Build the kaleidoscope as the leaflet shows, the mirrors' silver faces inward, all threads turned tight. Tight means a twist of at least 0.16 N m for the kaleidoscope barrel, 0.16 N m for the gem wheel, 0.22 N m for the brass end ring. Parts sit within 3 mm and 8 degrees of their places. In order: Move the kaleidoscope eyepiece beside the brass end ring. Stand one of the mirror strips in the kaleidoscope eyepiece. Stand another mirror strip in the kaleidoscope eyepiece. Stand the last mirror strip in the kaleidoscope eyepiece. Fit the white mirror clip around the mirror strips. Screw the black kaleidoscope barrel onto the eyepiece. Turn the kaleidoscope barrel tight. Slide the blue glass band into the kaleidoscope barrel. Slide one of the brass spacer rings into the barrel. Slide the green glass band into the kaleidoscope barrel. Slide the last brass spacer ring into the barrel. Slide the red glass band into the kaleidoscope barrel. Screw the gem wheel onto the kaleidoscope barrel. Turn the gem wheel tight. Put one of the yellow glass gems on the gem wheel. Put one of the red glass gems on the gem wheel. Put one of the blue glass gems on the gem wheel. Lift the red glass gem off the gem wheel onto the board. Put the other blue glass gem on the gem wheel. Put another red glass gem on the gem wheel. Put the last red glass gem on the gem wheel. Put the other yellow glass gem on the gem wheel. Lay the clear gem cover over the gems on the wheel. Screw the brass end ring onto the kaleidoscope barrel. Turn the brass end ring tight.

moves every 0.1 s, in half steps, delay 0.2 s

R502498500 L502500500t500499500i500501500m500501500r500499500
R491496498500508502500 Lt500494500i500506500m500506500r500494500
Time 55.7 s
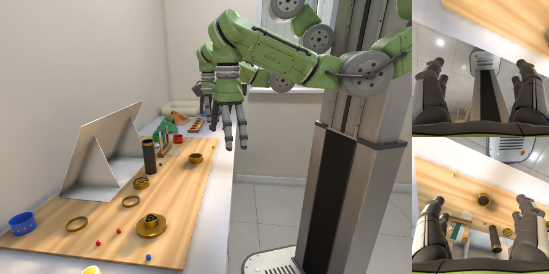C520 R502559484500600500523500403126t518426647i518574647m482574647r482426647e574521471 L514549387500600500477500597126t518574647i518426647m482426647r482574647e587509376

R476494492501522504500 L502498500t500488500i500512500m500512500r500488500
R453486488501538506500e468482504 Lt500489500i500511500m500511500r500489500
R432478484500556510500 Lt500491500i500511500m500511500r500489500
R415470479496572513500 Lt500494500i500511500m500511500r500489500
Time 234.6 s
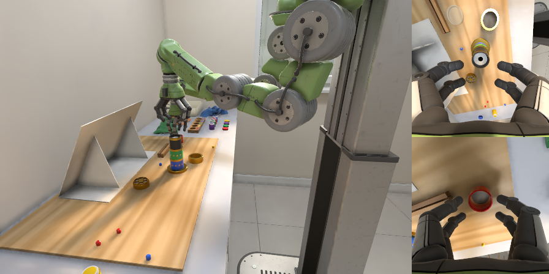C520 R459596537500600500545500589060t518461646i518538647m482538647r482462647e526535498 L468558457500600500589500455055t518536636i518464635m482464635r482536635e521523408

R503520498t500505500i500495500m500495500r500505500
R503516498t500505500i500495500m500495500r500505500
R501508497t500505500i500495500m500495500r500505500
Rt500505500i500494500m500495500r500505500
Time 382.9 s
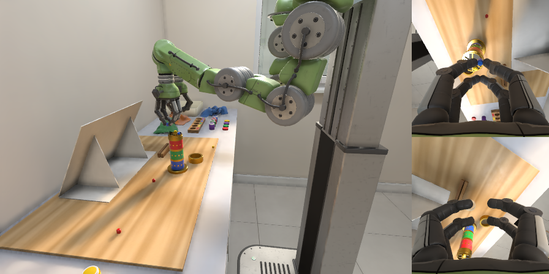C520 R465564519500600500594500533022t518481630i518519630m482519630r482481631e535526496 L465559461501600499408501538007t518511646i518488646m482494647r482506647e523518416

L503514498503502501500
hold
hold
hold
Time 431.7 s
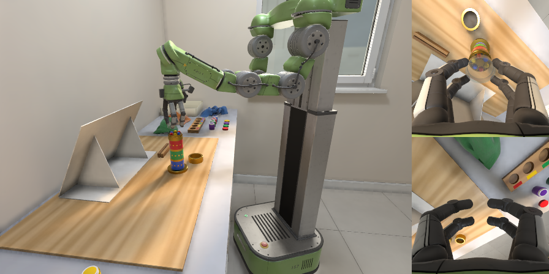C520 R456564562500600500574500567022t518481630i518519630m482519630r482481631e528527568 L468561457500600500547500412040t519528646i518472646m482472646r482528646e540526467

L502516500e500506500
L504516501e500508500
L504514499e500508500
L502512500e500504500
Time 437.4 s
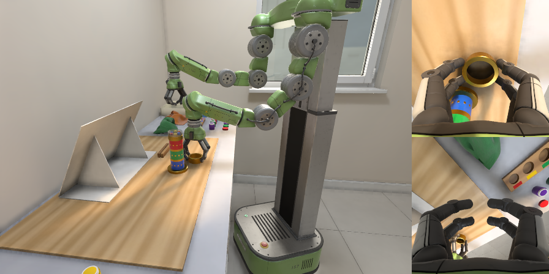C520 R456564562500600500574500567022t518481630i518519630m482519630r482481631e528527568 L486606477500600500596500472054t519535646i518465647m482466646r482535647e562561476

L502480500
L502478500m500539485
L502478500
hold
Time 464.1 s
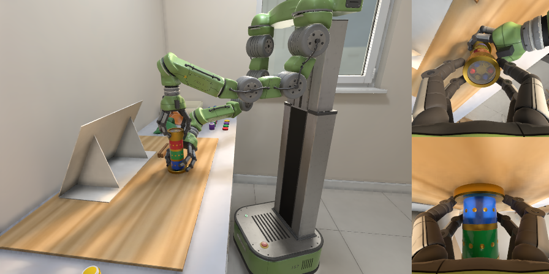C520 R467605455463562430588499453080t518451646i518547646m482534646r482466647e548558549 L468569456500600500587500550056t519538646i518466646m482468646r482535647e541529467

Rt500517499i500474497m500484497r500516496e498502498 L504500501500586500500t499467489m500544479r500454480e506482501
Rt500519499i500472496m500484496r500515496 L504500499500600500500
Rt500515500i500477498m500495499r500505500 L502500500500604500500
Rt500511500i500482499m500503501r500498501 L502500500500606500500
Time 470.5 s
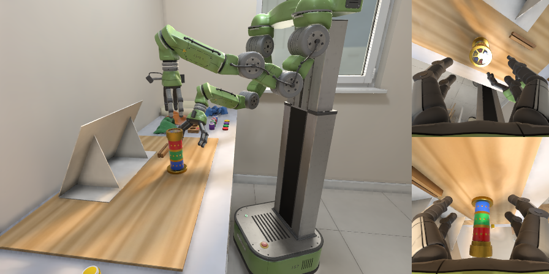C520 R482588489474585455589503455101t518442646i518558646m482558647r482443647e558556561 L468547456500600500471500596100t519558647i518442647m482443647r482558647e542507467

R529464576537522469500
R528464572538522471500
R526464569536520476500
R522468559531516481500
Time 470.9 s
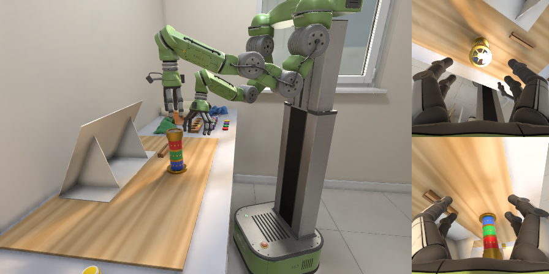C520 R489581505490598482581497441101t518442646i518558646m482558647r482443647e555546559 L468547456500600500471500596100t519558647i518442647m482443647r482558647e541507467

R517476542522510486500
R510484525515506491500
R504492512
hold
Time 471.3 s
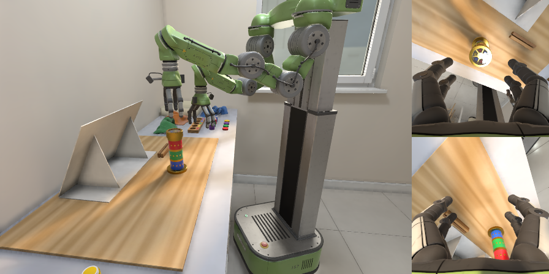C520 R492576515499600499575500434101t518442646i518558646m482558647r482443647e554537558 L468547456500600500471500596100t519558647i518442647m482443647r482558647e541507467

hold
hold
hold
R502498502
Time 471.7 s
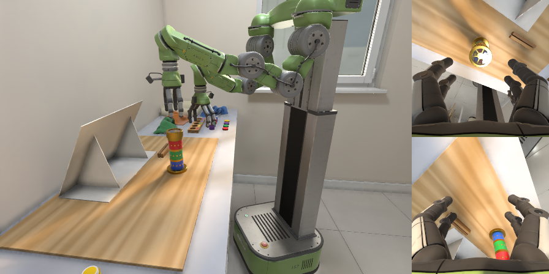C520 R492576516500600500575500434101t518442646i518558646m482558647r482443647e553537558 L468548456500600500471500596100t519558647i518442647m482443647r482558647e541507467

hold
hold
hold
hold
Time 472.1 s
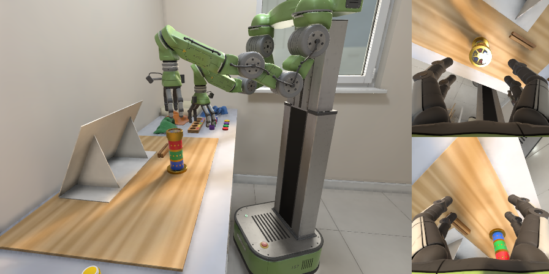C520 R492576516500600500575500434101t518442646i518558646m482558647r482443647e553537558 L468547456500600500471500596100t519558647i518442647m482443647r482558647e541507467

hold
hold
hold
hold
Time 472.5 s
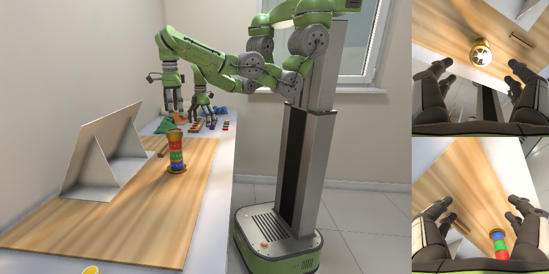C520 R492576516500600500575500434101t518442646i518558646m482558647r482443647e553537558 L468548456500600500471500596100t519558647i518442647m482443647r482558647e541507467

done
